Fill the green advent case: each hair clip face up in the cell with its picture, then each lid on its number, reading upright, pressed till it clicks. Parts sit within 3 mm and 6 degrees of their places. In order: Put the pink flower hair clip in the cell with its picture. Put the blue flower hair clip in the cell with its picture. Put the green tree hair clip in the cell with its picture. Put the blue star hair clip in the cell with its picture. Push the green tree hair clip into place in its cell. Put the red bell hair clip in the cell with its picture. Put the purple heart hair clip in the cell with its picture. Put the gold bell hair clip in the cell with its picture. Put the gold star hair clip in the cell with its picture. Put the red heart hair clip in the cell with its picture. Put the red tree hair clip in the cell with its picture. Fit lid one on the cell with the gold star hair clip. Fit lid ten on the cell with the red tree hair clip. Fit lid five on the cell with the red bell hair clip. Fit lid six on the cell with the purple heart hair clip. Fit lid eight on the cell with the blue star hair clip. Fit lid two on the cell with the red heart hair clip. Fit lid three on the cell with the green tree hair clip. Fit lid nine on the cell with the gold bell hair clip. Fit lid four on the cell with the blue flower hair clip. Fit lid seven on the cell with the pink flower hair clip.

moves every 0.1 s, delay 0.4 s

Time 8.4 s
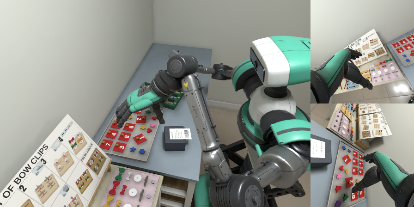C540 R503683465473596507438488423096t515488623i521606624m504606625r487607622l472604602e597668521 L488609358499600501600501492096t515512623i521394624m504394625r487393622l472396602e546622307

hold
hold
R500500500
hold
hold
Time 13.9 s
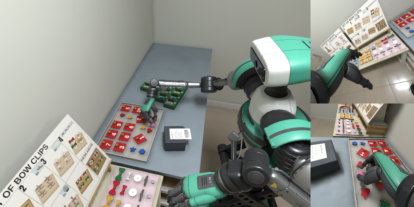C540 R494718466530590470429500430010t515529624i516564626m506543575r490540566l478539560e578680503 L524642314500600500600500491096t515512623i521394624m504394625r487393622l472396602e615629275

hold
R500500500i499501500
hold
hold
hold
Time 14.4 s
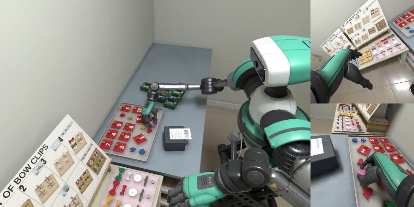C540 R494724466530590469428500430010t515529624i516564625m506543575r490540566l478539560e578681502 L524642314500600500600500491096t515512623i521394624m504394625r487393622l472396602e615629275

R500501500t499501500
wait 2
Rt499503500i500497500 L500500500
Rt500505500i501495500
Rt500506500i501495500
Rt500506500i501494500
Rt499501500i500494500
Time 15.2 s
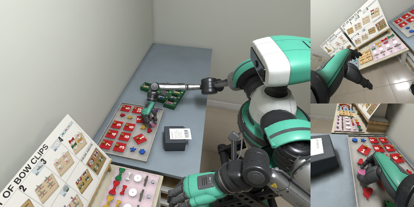C540 R494724466529591469428500430009t515529625i515564625m506543575r490540566l478539560e578681502 L524642314500600500600500491096t515512623i521394624m504394625r487393622l472396602e615629275

Rt500505499i500496499m500500499
Rt500508497i501494497m500500497r500500497l501500497
hold
Rm500500497r500500497
Rm500500497r500500497l500500497
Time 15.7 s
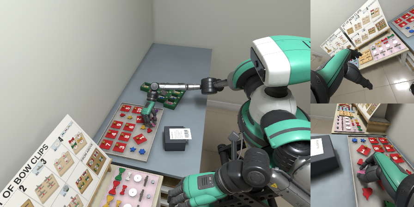C540 R494724466529591469428500430004t516532625i516560627m506543575r490540566l478539560e578681502 L524642314500600500600500491096t515512623i521394624m504394625r487393622l472396602e615629275

hold
Rm500500497r500501497
Rm500500497l500501498
R501501500
R501499500
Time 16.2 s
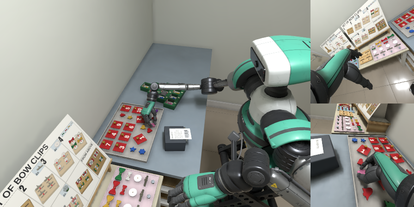C540 R494724466529591469428500430005t516532625i516561626m507544570r490540562l479539556e578681502 L524642314500600500600500491096t515512623i521394624m504394625r487393622l472396602e615629275

R500498500
R500494500t500507498i500494498r500501499
R500490500t500506499i500494499r500501500
R500485501l500500501
R501480503m500500501
R507476513499502500500
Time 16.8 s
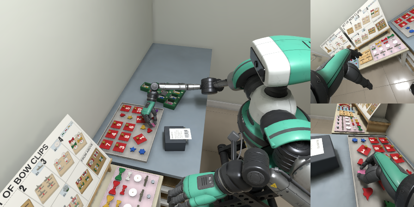C540 R494724466530591469428500430005t515532625i516561626m507544567r490541560l479540554e578681502 L524642314500600500600500491096t515512623i521394624m504394625r487393622l472396602e615629275

R514476525499503500500
R521482537500504500500
R526489545500504500500
R528494549500505499500
R528497549499505499500
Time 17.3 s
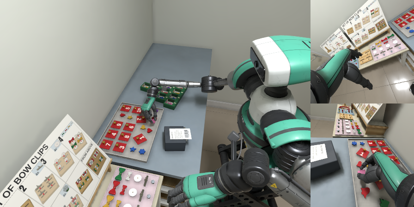C540 R495715468529591469428499431004t515532625i515561626m507544568r490542560l478540554e580679505 L524642313500600500600500491096t515512623i521394624m504394625r487393622l472396602e616629275

R528499548499504499500t501507498i501494498
R528501548500504499500i501493498m500500499
R527503547500504499500l501500499
R525505544500504500500
R521509536500503500500i501494498
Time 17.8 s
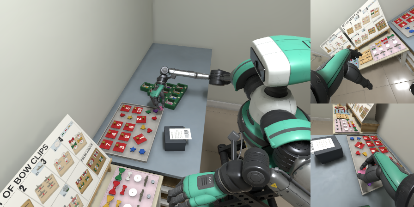C540 R508710490526590466422499437005t515532625i515561626m507544568r490542560l478540554e595675516 L524642314500600500600500491096t515512623i521394624m504394625r487393622l472396602e616629275

R516511527500502499500
R509512515t501506498l500500501
R503511505m500500501
R500507499501500500500
hold
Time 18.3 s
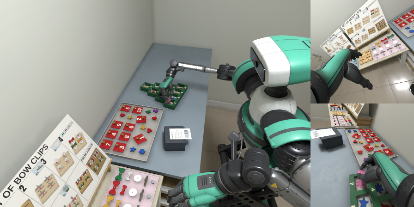C540 R521712513524590464418499443005t515532625i515561626m507544567r490542560l479540554e607670522 L524642314500600500600500491096t515512623i521394624m504394625r487393622l472396602e616629275

hold
hold
R500504500
R499508500
R499511500500501499500
